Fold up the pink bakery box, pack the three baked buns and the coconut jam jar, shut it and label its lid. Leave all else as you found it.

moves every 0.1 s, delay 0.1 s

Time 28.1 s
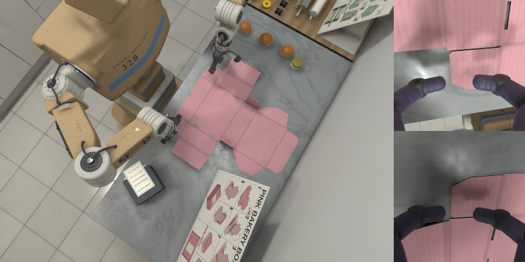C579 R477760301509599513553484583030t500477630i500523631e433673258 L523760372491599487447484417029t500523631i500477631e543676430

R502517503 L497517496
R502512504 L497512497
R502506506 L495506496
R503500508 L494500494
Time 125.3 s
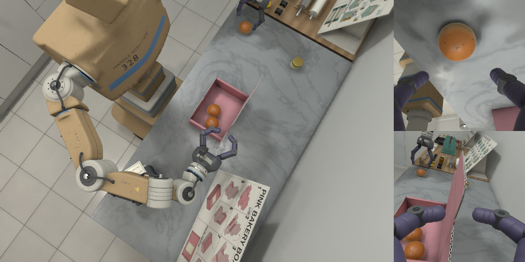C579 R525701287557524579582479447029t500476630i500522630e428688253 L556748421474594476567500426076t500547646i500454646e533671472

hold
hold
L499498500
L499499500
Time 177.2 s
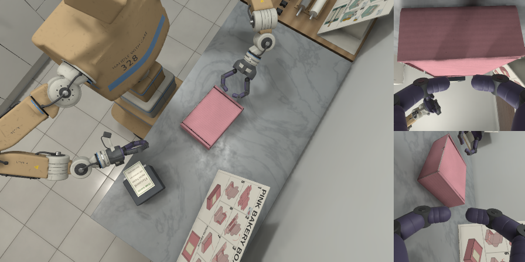C579 R454728281589526537537411475017t500482629i500516630e347679266 L533743334452557434580498440023t500521630i500482631e545689433

R452508474481508484500 L497501499500498500500t500496497i500509496
R461517477484507486500 L498501499500497500500t500498499i500503499
R470525480488506489500 L498501499499497499500t500499501i500497501
R482532486492504493500 L498502499499498499500
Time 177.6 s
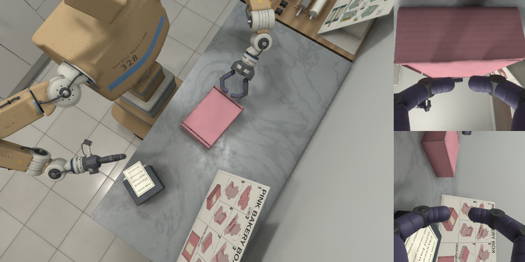C579 R436733270597514521515401497020t500482630i500518630e339674276 L533744333454558432582497442015t500518629i500487629e545690434

R492534491496502497500 L497503499500498500500
R499530495498501499500 L498506500
R501523497 L499509501
R501513500 L500509502
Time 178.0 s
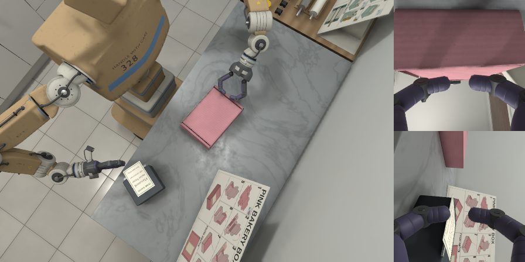C579 R433746265598510518510401502020t500482630i500518630e343684268 L532747332456558431583497444020t500519630i500482630e545692435

L500507502
hold
R500499501
L500503502i500500501
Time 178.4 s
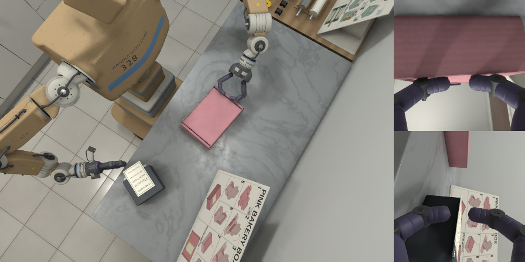C579 R433748265598511517510401502020t500482630i500518630e345687266 L532748332456557431583496444020t500519630i500482630e545693434

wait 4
R500498502 Li500500502
hold
hold
hold
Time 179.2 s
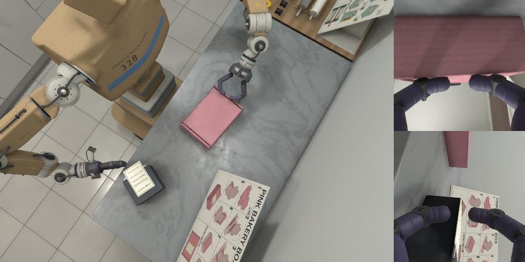C579 R433748265598511517510401502020t500482630i500518630e345687266 L532748332456557431583496444020t500519630i500482630e545693434

Rt500508507i500491507
Lt500499501
Ri500495507
Rt500502502i500504508
Rt500500502i500508509
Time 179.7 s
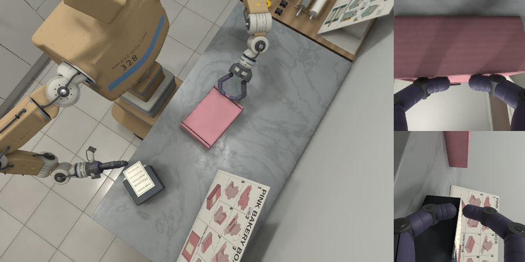C579 R433748265598511517510401502006t500489636i500511638e345687266 L532748332456557431583496444020t500518630i500482631e545693434

Rt500499502i500507507
Rt500498502
Rt500497504
Rt500496504 Lt500500499
Rt500495505
Rt500495504
Rt500496503
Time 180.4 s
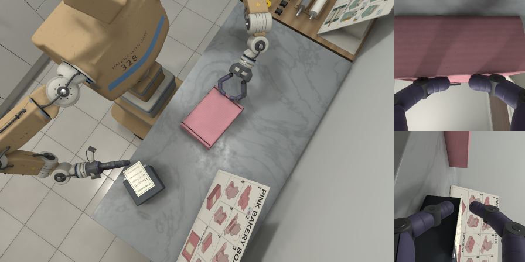C579 R433748265598511517510401502022t500481646i500520647e345687266 L532748332456558431583497444020t500518630i500482630e545693434

hold
R502498498
R504498495
R507499491
R509499488 Lt500500501
R509499489 Li500499502
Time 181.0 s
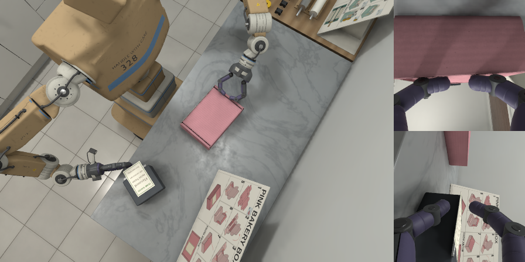C579 R435748263598511517510401502023t500480646i500520647e346688265 L532748332456558431583497444020t500518630i500482630e545693434

R506498493
R503498497
hold
Lt500501500i500499501
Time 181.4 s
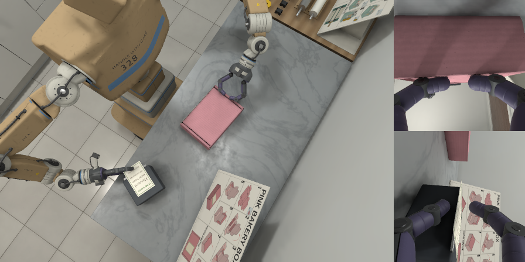C579 R437748259598511517510401502023t500480646i500520647e347689264 L532748332456558431583497444019t500518630i500482631e545693434

hold
Rt500505501i500492500
Rt500510498i500484495 Lt500501501
Rt500511497i500484494
Rt500511496i500486494
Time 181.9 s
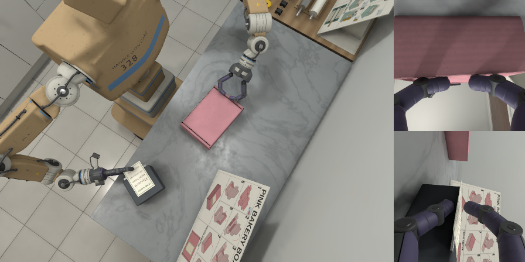C579 R437748259598511517510401502006t500487646i500510645e347689264 L532748332456558431583497444020t500518630i500482630e545693434

Rt500510497
Ri500490496
Rt500509497i500487494
Rt500510497i500485493
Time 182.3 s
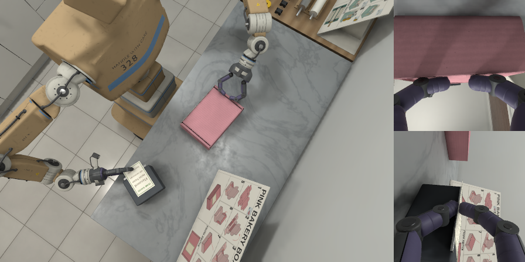C579 R437748259598511517510401502000t500492645i500505643e347689264 L532748332456558431583497444020t500518630i500482630e545693434

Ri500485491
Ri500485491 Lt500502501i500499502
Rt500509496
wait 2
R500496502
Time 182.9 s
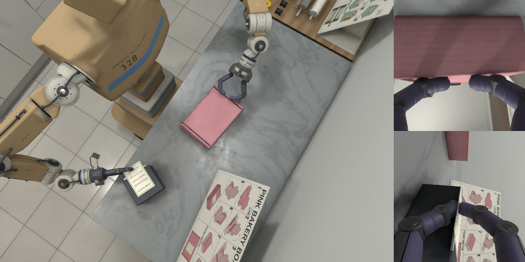C579 R437748259598511517511401502000t500493645i500505643e347689264 L532748332456557431583497444020t500519630i500482630e545693434

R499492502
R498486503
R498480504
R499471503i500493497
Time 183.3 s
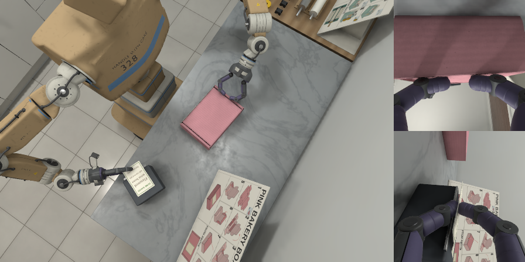C579 R437746259598511517511401502000t500493645i500504642e345687266 L532748332456557431583497444020t500519630i500482631e545693434

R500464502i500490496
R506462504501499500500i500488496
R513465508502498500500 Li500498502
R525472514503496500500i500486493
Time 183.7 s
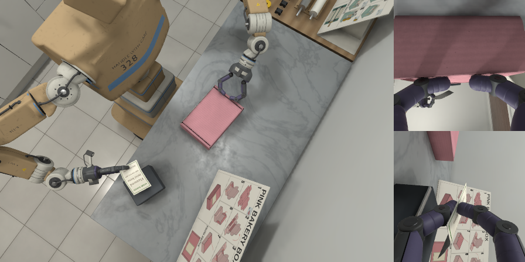C579 R438733260598511517511401502000t500492646i500504642e340679272 L532748332456557431583497444020t500519630i500482631e545693434

R535481521504494500500i500485491e506507491 Lt500501502
R545489528505493501500
R550494533505492501500
R552496535506492501500 Lt500501501
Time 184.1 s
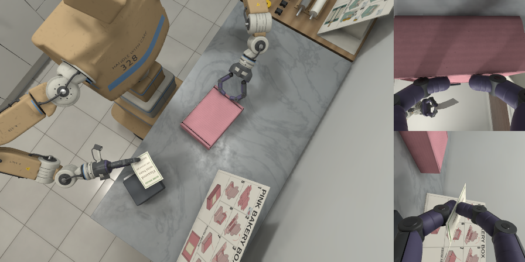C579 R452725268596510525512401497000t500492646i500503642e342680269 L532748332456557431583496444020t500519630i500482631e545693434

R552496535506492502500
R551497536506493502500
R548498535505494503500
R545499535506495504500 Li500499501
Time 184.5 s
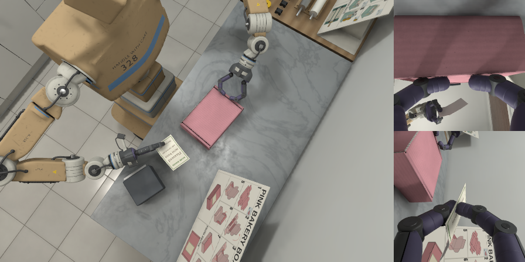C579 R473724282592509537514402490000t500492646i500503642e357692257 L532748332456558431583497444020t500518630i500482631e545693434

R542500534506497505500
R540502536506498506500e552521486
R537502536506499506500e553517490
R535503536506500507500
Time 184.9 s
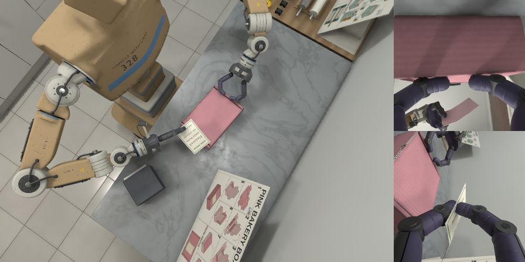C579 R491724296589512543521404482000t500492646i500503642e376702249 L532748332456558431583496444020t500518630i500482631e545693434

R532504534506500508500 Lt500501500
R527503529505500507500
R519502521504501504500
R510501512502501502500
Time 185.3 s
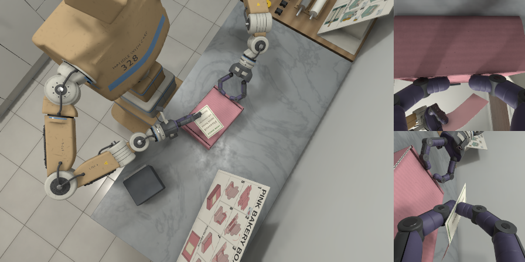C579 R505726310588516545530408475000t500492646i500503642e396707247 L532748332456557431583497444020t500519630i500482631e545693434

hold
hold
hold
hold
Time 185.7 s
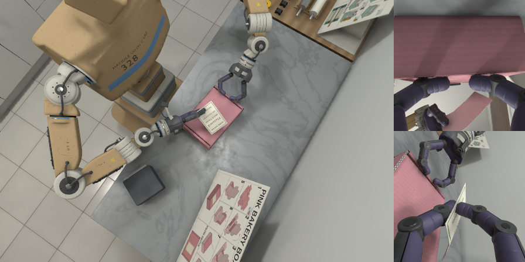C579 R507726312588517545532409473000t500492646i500503642e400709248 L532748332456557431583497444020t500519630i500482630e545693434

hold
hold
R499500500
hold
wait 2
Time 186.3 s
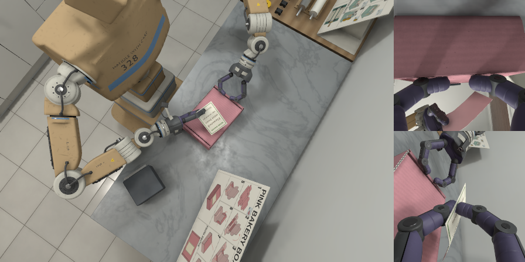C579 R507727312588517545532409473000t500492646i500503642e400709248 L532748332456557431583497444020t500519630i500482630e545693434

R500501501497497502500
R501503500494493503500
R502506499491488504500
R502508499489486506500
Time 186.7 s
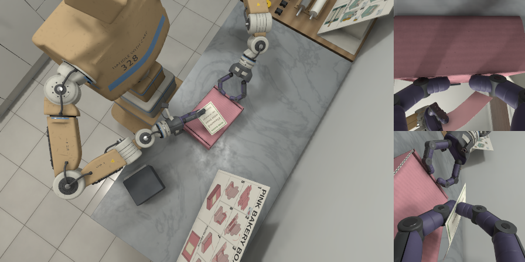C579 R507728312585521548535409478000t500492646i500503642e401707247 L532748332456557431583497444020t500519630i500482630e545693434

R501509499491487507500
R500510500495490508500
R499511501503494512500
R498511503511498517500 Lt500500501
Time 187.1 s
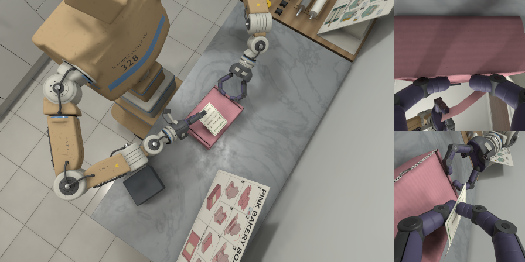C579 R508732312573534559545411495000t500492646i500503642e405702247 L532748332456557431583497444020t500519630i500482630e545693434

R497510503516500520500e512499502
R498510503518500522500e511499502
R500509501518500521500e514502503
R501508500518500521500
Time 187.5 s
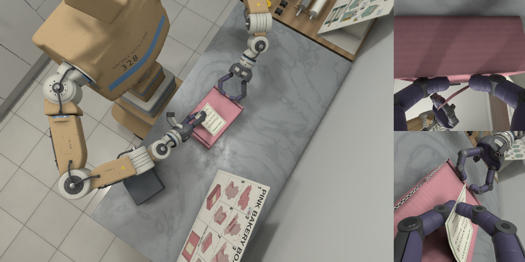C579 R507737313562539568567429479000t500492646i500503642e409701248 L532748332456557431583496444020t500518630i500482631e545693434

R502506499519500522500
R503505498519500522500
R504504497518500522500
R505504496517500521500
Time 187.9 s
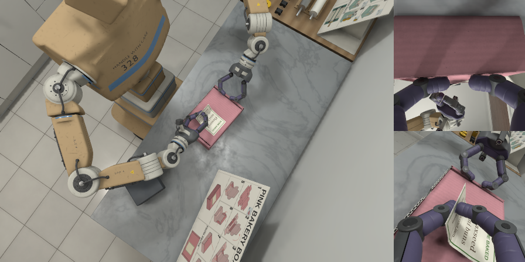C579 R507741312550536579585461464000t500491646i500503642e415704249 L532748332456557431583496444020t500518630i500482631e545693434

R504503497514500517500
R503501498511500513500 Li500500501
hold
R500499500502500502500 Lt500501500
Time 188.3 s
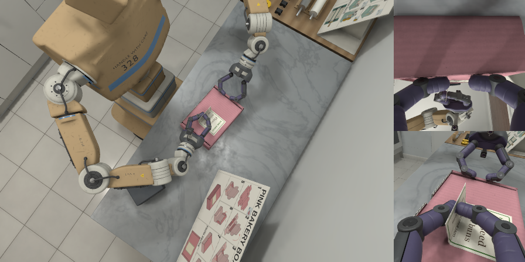C579 R509742311541530586591492459000t500491646i500503642e421707252 L532748332456557431583496444020t500518630i500482631e545693434

hold
R499499501
Rt500501500i500510504
Rt500501500i500511502
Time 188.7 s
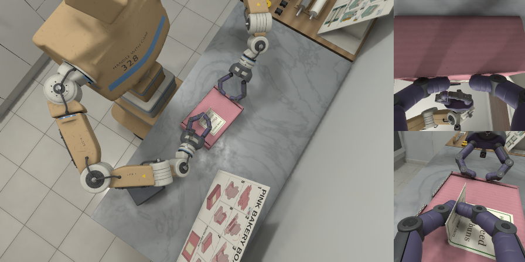C579 R509742311541529587591495459000t500491646i500503642e422707252 L532748332456557431583496444020t500519630i500482630e545693434

Rt500500499i500511502
Rt500499500i500511501
Ri500512501 Li500499502
Ri500511501
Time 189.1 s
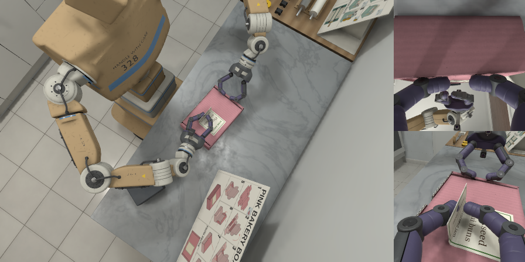C579 R509742311541529586591495459006t500492646i500514644e422707252 L532748332456557431583497444020t500519630i500482630e545693434

Ri500507501 Lt500500501
hold
hold
hold
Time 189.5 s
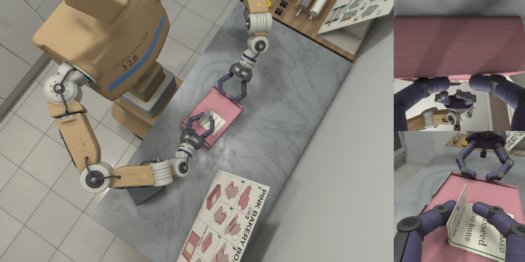C579 R509742311541529586591495459017t500491646i500524646e422707252 L532748332456557431583497444020t500519630i500482631e545693434

R498500502501500501500
R497502504502500503500 Li500499501
R495504505504500505500
R494506506506501507500
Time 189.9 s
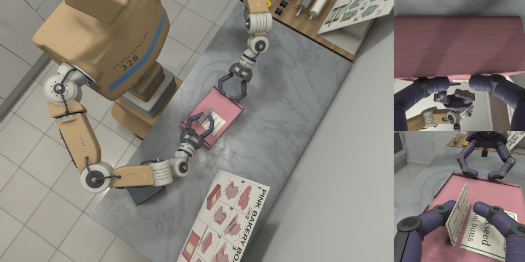C579 R508743311540529587591498459017t500491646i500524646e422707252 L532748332456557431583497444020t500519630i500482631e545693434

R494508506506501507500
R495509506505500506500
R497509504503500504500
R498509503
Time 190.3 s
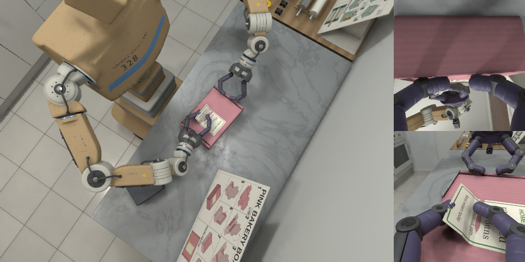C579 R506746314538525589591509459020t500488647i500524646e421711253 L532748332456557431583496444020t500519630i500482631e545693434

R500506501501500501500 Lt500501500
R500506501i500499500
hold
Lt500500499
